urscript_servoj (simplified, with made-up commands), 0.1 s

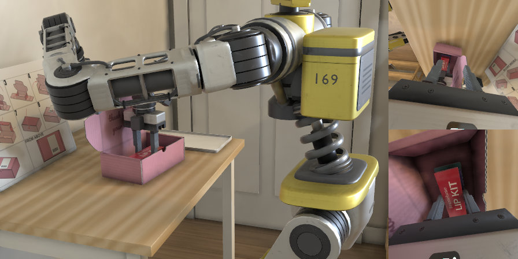R joints 83 20 -102 83 85 -75 -25, 470 -61 49, 0 0 -100, -100 1 0, 44. L joints 78 37 -64 87 93 -93 -42, 499 130 222, 0 -34 -94, 100 -1 0, 50. Torso joints 382. Base. Camera -304 1020 510, 47 -83 -29, -87 -49 -3
right: servoj([1.4440, 0.3440, -1.7822, 1.4497, 1.4810, -1.3032, -0.4316])
right: rq_move(152)
left: servoj([1.3597, 0.6453, -1.1143, 1.5229, 1.6179, -1.6237, -0.7275])
left: rq_move(139)
set_torso([0.382])
set_base([0.000, 0.000, 0.0000])

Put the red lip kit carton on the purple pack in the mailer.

right: rq_move(117)
left: rq_move(174)
set_base([0.000, 0.000, 0.0001])
